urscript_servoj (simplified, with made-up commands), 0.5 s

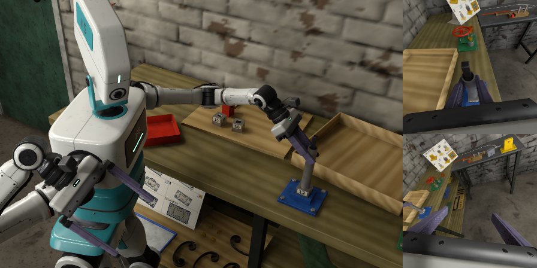R joints 98 125 -27 139 -55 89 62, 250 -378 333, 76 0 -65, -37 -82 -44, 128. L joints 75 34 -54 87 -126 73 25, 694 154 183, 69 -24 -68, -33 -94 0, 30. Torso joints 367. Base. Camera 503 -999 1025, -13 82 -56, 99 17 2
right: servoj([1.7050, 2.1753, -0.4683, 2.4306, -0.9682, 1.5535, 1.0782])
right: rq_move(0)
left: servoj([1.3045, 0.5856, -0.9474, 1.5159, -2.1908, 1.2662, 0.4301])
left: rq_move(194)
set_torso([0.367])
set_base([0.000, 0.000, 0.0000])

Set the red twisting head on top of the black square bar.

left: servoj([1.3039, 0.5853, -0.9483, 1.5158, -2.1913, 1.2664, 0.4302])
left: rq_move(157)
set_base([0.000, 0.000, -0.0001])
